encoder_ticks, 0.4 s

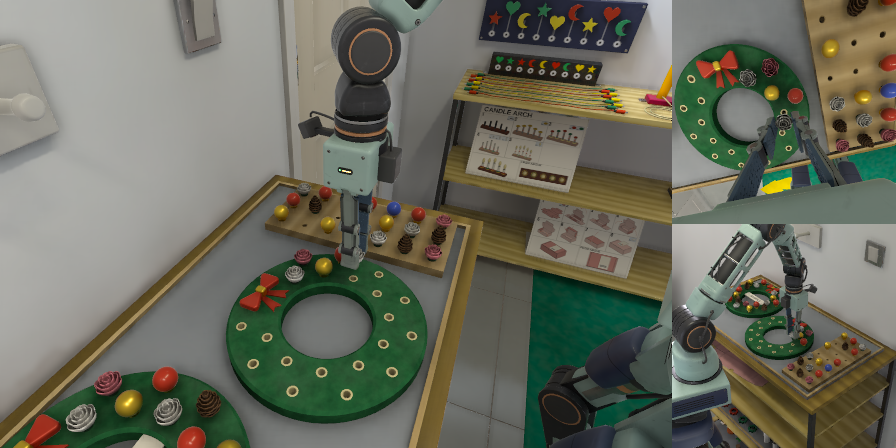R joints -9 39 25 107 -25 39 31, 449 229 94, 0 0 -100, 31 -95 0, 27. Torso joints 424. Base. Camera 173 592 471, 53 -61 -59, -75 -66 1
1942,2497,2330,3264,1764,2494,2395,27,424,0,0,2048

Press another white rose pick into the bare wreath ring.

1921,2537,2303,3263,1743,2451,2412,16,424,0,0,2048
